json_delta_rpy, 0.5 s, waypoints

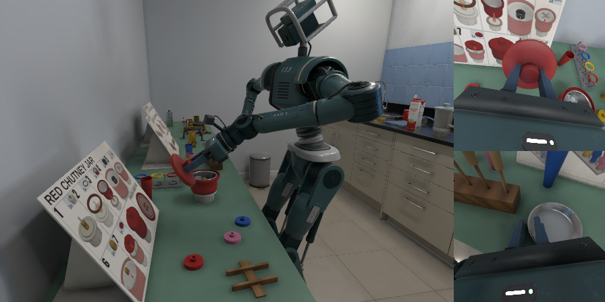R 347 -365 26, 77 30 -56, 49 -84 23, 20. L 529 341 202, 81 -13 -57, -15 -99 0, 36. Base. Camera 557 1110 463, -18 -95 -27, -98 18 0

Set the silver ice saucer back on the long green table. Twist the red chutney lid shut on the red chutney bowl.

{"right": {"position": {"x": 1.0, "y": 2.6, "z": 48.9}, "rotation": {"roll": 0.3, "pitch": -0.8, "yaw": 0.2}}, "left": {"position": {"x": -0.1, "y": 0.1, "z": 0.2}, "grip": 0.20}, "base": {"forward": 0.0, "left": 0.1, "turn_left": 0.0}}
